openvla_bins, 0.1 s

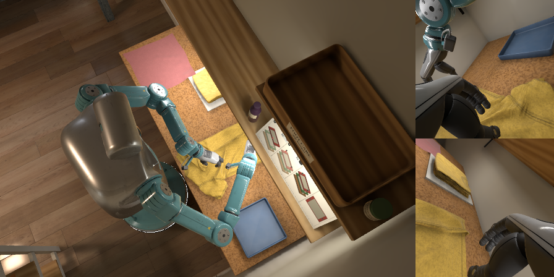R 207 49 1647, 21 12 97, 22 -97 8, 39, tips 15 20 124, 21 74 125, 4 74 125. L 17 121 1641, 4 37 93, -100 -5 7, 33, tips 15 -23 124, 21 -71 125, 4 -71 125. Base. Camera 1698, -1 -30 -95

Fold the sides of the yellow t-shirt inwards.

132 131 130 124 126 123 105 128 128 128 128 128 128 128 128 128 130 136 127 126 135 136 93 128 128 128 128 128 128 128 128 128 128 128 128
